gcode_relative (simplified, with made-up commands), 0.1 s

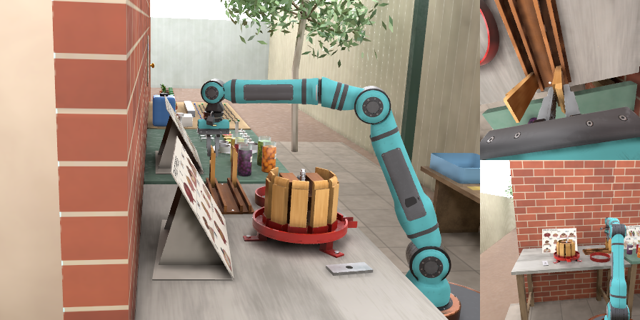R 801 -290 133, 0 0 -100, 100 -8 0, 15. Camera 1168 1720 594, -22 -95 -23, -98 22 4

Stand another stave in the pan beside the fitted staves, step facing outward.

G91 G1 X0.3 Y0.3 Z5.0 A0.0 B0.0 C0.0 S1.3
